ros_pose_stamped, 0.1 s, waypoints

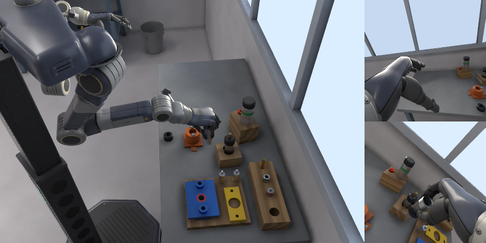R 393 -310 224, 28 -10 -96, 84 -46 29, 24, tips 15 22 124, 24 62 126, 6 60 125, -10 43 56, -22 42 51. L 402 231 381, 21 -61 -76, -87 23 -43, 96, tips 15 12 123, 21 -106 124, 4 -106 125, -13 -107 122, -28 -104 102. Base. Camera -222 -862 1085, 47 53 -71, 73 -68 -3
right_pose: {position: {x: 0.3930, y: -0.3097, z: 0.2240}, orientation: {x: 0.848, y: 0.509, z: 0.094, w: 0.116}}
right_gripper: {position: 0.0238}
right_thumb: {thumb_x: 0.0152, thumb_y: 0.0220, thumb_z: 0.1243}
right_index: {index_x: 0.0242, index_y: 0.0616, index_z: 0.1256}
right_middle: {middle_x: 0.0063, middle_y: 0.0599, middle_z: 0.1250}
right_ring: {ring_x: -0.0100, ring_y: 0.0428, ring_z: 0.0559}
right_little: {little_x: -0.0218, little_y: 0.0418, little_z: 0.0507}
left_pose: {position: {x: 0.4022, y: 0.2310, z: 0.3812}, orientation: {x: 0.523, y: -0.779, z: 0.334, w: 0.089}}
left_gripper: {position: 0.0960}
left_thumb: {thumb_x: 0.0150, thumb_y: 0.0120, thumb_z: 0.1231}
left_index: {index_x: 0.0211, index_y: -0.1056, index_z: 0.1242}
left_middle: {middle_x: 0.0040, middle_y: -0.1062, middle_z: 0.1253}
left_ring: {ring_x: -0.0126, ring_y: -0.1069, ring_z: 0.1215}
left_little: {little_x: -0.0282, little_y: -0.1044, little_z: 0.1022}
base: {forward: 0.0000, left: 0.0000, turn_left: 0.000}

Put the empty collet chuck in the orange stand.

right_pose: {position: {x: 0.4136, y: -0.2550, z: 0.2182}, orientation: {x: 0.860, y: 0.492, z: 0.094, w: 0.094}}
right_gripper: {position: 0.0092}
right_thumb: {thumb_x: 0.0182, thumb_y: 0.0472, thumb_z: 0.1169}
right_index: {index_x: 0.0218, index_y: 0.0484, index_z: 0.1211}
right_middle: {middle_x: 0.0060, middle_y: 0.0516, middle_z: 0.1216}
right_ring: {ring_x: -0.0105, ring_y: 0.0414, ring_z: 0.0565}
right_little: {little_x: -0.0213, little_y: 0.0414, little_z: 0.0513}
left_pose: {position: {x: 0.4024, y: 0.2302, z: 0.3814}, orientation: {x: 0.522, y: -0.779, z: 0.334, w: 0.088}}
base: {forward: -0.0005, left: 0.0007, turn_left: 0.000}
